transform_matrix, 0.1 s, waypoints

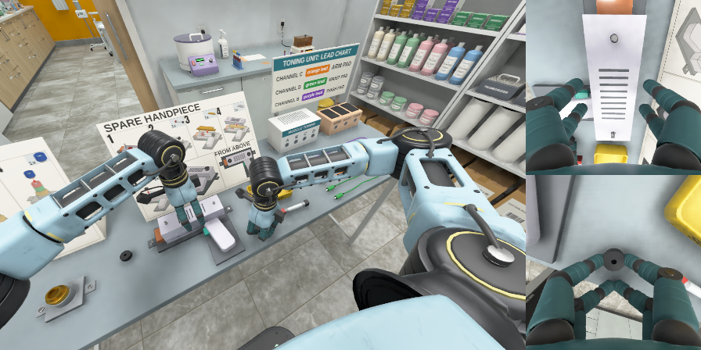R 366 -184 16, 0 0 -100, 44 -90 0, 19, tips 19 -17 131, 19 19 131, -19 7 127, -19 -5 127. L 493 -15 66, -1 0 -100, 100 0 -1, 72, tips 18 44 131, 19 -44 131, -19 -44 131, -19 44 131. Base. Camera 124 -41 534, 61 -34 -72, -49 -87 0
right matrix: 0.896 0.445 -0.003 0.366 0.445 -0.896 0.001 -0.184 -0.002 -0.002 -1.000 0.016; gripper: 0.019; thumb: 0.019 -0.017 0.131; index: 0.019 0.019 0.131; middle: -0.019 0.007 0.127; ring: -0.019 -0.005 0.127
left matrix: -0.003 1.000 -0.008 0.493 1.000 0.003 0.004 -0.015 0.004 -0.008 -1.000 0.066; gripper: 0.072; thumb: 0.018 0.044 0.131; index: 0.019 -0.044 0.131; middle: -0.019 -0.044 0.131; ring: -0.019 0.044 0.131
base: 0.000 0.000 0.000

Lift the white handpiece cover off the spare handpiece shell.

right matrix: 0.893 0.450 -0.005 0.366 0.450 -0.893 -0.002 -0.183 -0.006 -0.001 -1.000 0.016; gripper: 0.005; thumb: 0.019 -0.003 0.126; index: 0.019 -0.002 0.123; middle: -0.019 -0.001 0.123; ring: -0.019 0.003 0.123
left matrix: -0.007 1.000 -0.003 0.493 1.000 0.007 0.000 -0.016 0.000 -0.003 -1.000 0.056; gripper: 0.073; index: 0.019 -0.046 0.131; ring: -0.019 0.043 0.131
